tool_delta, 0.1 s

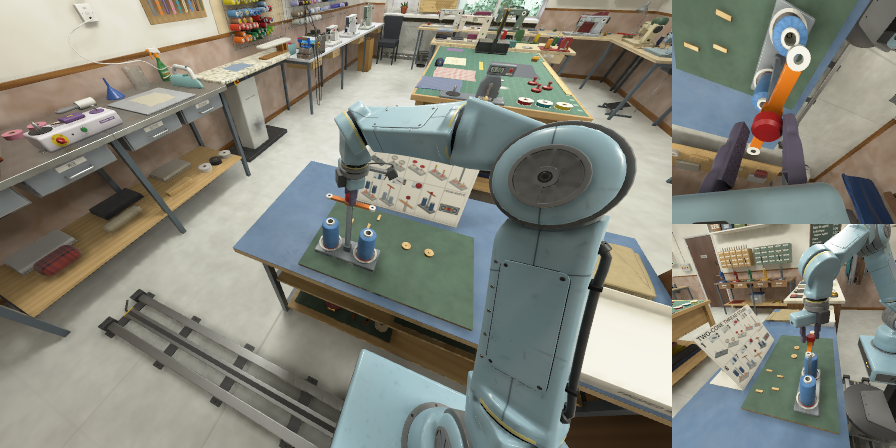R 43 401 452, 0 100 0, 23 0 -97, 38. Base. Head 23 48. Camera 676, 0 74 67, 100 0 0

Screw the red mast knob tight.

R508499500500500450500 B500500500
